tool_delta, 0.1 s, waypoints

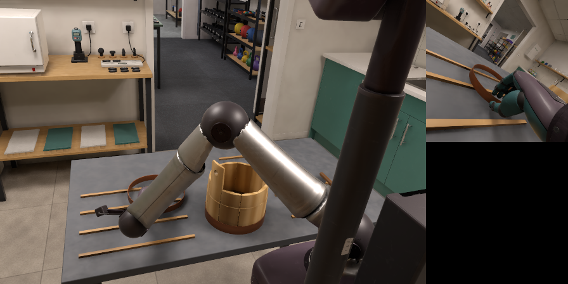R -159 701 851, 0 86 51, 9 -51 86, 14, tips 15 33 125, 21 61 125, 4 62 125, -13 61 122, -28 64 109. Base. Camera 729, 3 47 88, 100 -7 0

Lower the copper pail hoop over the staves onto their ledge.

R501500500501500499488t500507500i500493500m500493500r500493500l501493500 B500500500
